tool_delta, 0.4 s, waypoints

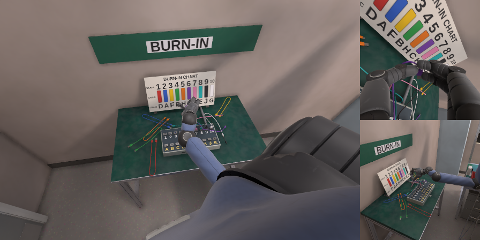R 66 757 755, 8 47 88, 62 -72 33, 1, tips 0 -15 159, 15 2 159, -15 14 161. Base. Head -35 50. Camera 952, 0 77 64, 100 0 0

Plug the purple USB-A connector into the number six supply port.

R454450449505521567499t500509495i500495497m500491496 B500500500 E501500
